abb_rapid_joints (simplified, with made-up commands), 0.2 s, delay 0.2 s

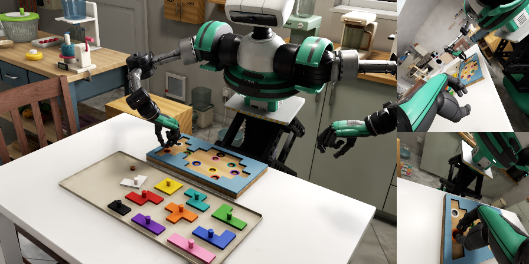R joints 74 53 -69 101 110 -98 -100, 407 -185 51, 0 0 -100, -84 54 0, 10, tips 15 32 125, 24 56 125, 7 59 126, -10 41 63, -22 39 57. L joints 87 115 -81 116 148 -75 -89, 322 365 164, 6 -28 -96, -18 94 -28, 26, tips 15 -26 124, 23 -67 125, 6 -67 125, -10 -40 67, -21 -39 60. Torso joints 174. Base. Camera 1394 571 737, -75 -47 -46, -55 84 3
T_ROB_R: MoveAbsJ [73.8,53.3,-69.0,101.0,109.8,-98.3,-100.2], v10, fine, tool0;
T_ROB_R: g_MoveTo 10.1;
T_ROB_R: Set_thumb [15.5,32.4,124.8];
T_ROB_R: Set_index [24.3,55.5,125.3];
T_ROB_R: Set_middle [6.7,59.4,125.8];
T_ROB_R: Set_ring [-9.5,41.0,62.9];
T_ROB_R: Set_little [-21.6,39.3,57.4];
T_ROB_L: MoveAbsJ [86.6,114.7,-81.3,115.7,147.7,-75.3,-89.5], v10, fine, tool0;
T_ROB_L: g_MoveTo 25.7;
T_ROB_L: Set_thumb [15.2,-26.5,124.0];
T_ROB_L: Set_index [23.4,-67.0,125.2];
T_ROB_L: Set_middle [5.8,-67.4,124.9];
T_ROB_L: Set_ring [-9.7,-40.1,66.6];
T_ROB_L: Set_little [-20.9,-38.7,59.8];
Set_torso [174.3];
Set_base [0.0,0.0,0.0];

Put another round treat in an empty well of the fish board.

T_ROB_R: MoveAbsJ [73.5,53.1,-69.1,100.4,109.6,-98.2,-100.6], v20, fine, tool0;
T_ROB_R: g_MoveTo 0.0;
T_ROB_R: Set_thumb [15.7,37.1,123.8];
T_ROB_R: Set_index [23.9,54.3,124.8];
T_ROB_R: Set_middle [6.5,57.0,124.9];
T_ROB_R: Set_ring [-9.5,41.1,62.7];
T_ROB_R: Set_little [-21.5,39.3,57.4];
T_ROB_L: g_MoveTo 26.1;
T_ROB_L: Set_thumb [15.3,-26.2,124.1];
T_ROB_L: Set_index [23.4,-67.2,125.2];
T_ROB_L: Set_middle [5.8,-67.6,124.9];
T_ROB_L: Set_ring [-9.8,-40.1,66.7];
T_ROB_L: Set_little [-20.7,-38.7,59.8];
Set_base [0.1,0.1,0.0];
